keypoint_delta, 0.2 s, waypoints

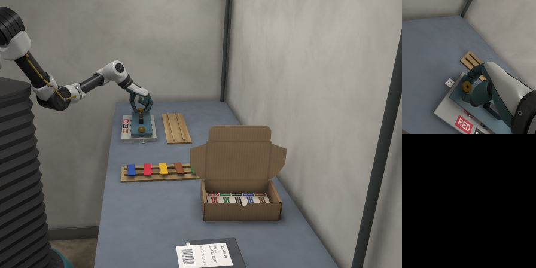R -256 600 1783, 4 100 1, 95 -4 31, 30, tips 16 24 124, 24 69 125, 6 69 125, -10 43 56, -22 41 51. Base. Camera 652, 1 37 93, 100 -3 0

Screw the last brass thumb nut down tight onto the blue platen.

R515499491498498499490501497t500500500i500500500m500500500r500500500l501501500 B500500500
